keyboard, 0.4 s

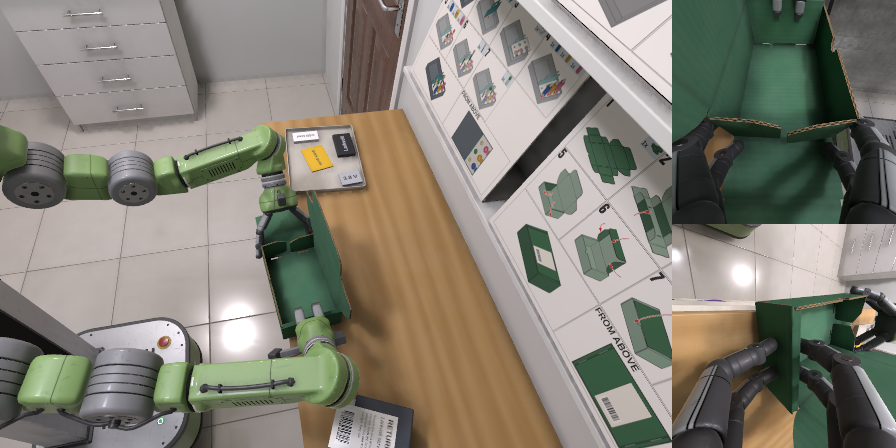R -26 808 322, -15 75 65, -23 -66 71, 14, tips 19 -14 146, 18 16 147, -18 17 147, -18 -15 146. L -90 832 536, 21 71 -67, -95 0 -30, 126, tips 23 75 145, 18 -76 144, -18 -56 148, -18 56 148. Base. Camera 862, 3 81 59, 100 -4 0

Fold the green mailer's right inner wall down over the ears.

R> f5 x14 thumb 1 9 -4 index 0 -10 -4 middle 0 -11 -5 ring 0 13 -5 L> x5 thumb -6 0 2 index 0 1 2 middle 0 1 0
